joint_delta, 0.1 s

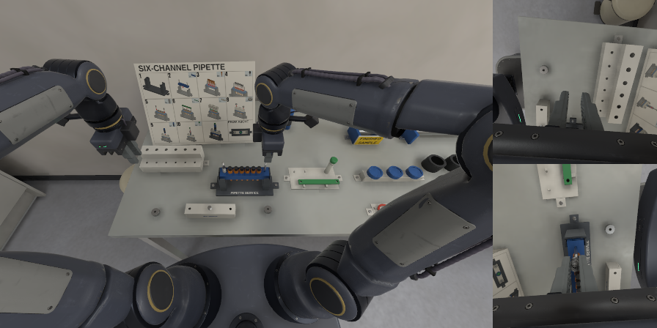R joints -28 14 1 105 -19 72 -48, 373 -101 957, 0 0 -100, -100 9 0, 11. L joints 11 6 17 99 -22 78 -84, 396 266 977, 0 0 -100, 100 -9 0, 17. Torso joints 404. Base. Head -6 55. Camera 43 -6 1406, 56 -6 -82, -10 -100 0

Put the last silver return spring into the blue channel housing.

R501501501504503492501497 B500500500 E500500
